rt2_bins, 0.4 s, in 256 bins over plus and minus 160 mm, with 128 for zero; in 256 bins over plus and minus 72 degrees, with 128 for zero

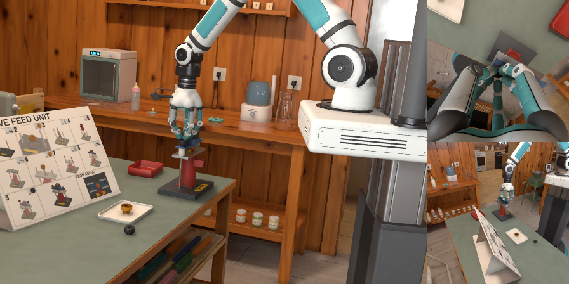R 505 -260 207, 0 0 -100, -66 -75 0, 16, tips 0 -16 147, 15 -5 147, 9 13 146, -10 13 146, -15 -5 147. Camera 313 1421 565, 6 -97 -22, -99 -7 8

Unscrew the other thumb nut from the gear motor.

0 129 128 122 128 128 115 228 128 128 128 128 128 128 128 128 128 128 128 128 128 128 128
